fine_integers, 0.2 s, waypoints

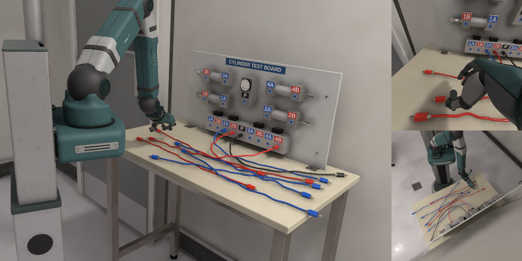R 416 375 904, -5 58 -81, 100 8 0, 21, tips 17 22 106, 17 71 107, 6 43 75. Base. Camera -114 -1030 1396, 42 85 -31, 90 -43 5
41632,37481,90386,-17775,-19350,-5687,2074,1669,2170,10614,1672,7146,10737,609,4342,7457,0,0,0

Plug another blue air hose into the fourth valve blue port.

40829,38003,87087,-17833,-19362,-5694,1344,1769,2670,10614,1742,6499,10741,602,4343,7479,1,0,7
